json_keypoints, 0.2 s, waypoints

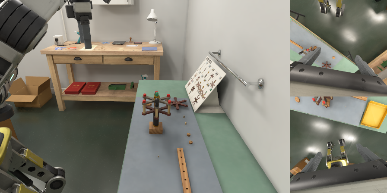R 383 -126 1270, 0 0 -100, 0 -100 0, 110. L 427 198 1288, 0 0 -100, 0 100 0, 110. Base. Camera 306 -812 1386, 36 82 -44, 92 -40 0
{"right": {"points": [383.2, -125.9, 1390.2, 383.3, -61.1, 1270.1, 383.1, -191.1, 1270.2]}, "left": {"points": [426.8, 198.7, 1407.9, 426.8, 263.3, 1287.7, 427.0, 133.3, 1288.0]}, "base": [0.0, 0.0, 0.000]}

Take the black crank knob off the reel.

{"right": {"points": [382.4, -128.4, 1390.5, 382.6, -63.3, 1270.6, 382.3, -193.3, 1270.5]}, "left": {"points": [426.9, 197.2, 1408.2, 426.8, 262.1, 1288.2, 427.0, 132.1, 1288.3]}, "base": [32.7, 0.0, 0.000]}
